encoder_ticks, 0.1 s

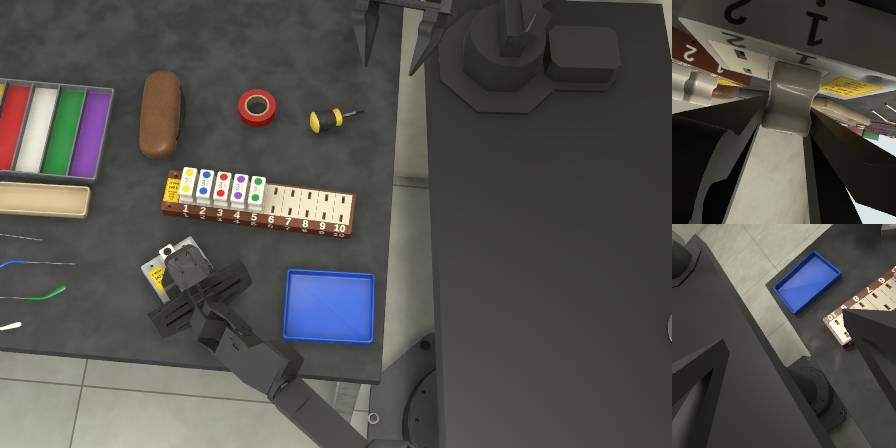R joints 0 -34 135 58 74 107, 271 -305 270, 17 82 -55, 88 -38 -29, 66. L joints 45 63 46 42 15 -45, 572 -84 50, 49 -72 -49, 82 57 -1, 21. Camera 385 389 1304, -4 -40 -92, -100 -1 4
2044,1662,3589,2711,2892,3265,66,2556,2763,2568,2523,2215,1531,21

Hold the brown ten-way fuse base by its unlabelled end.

2044,1662,3589,2711,2892,3265,66,2555,2727,2585,2478,2241,1643,11
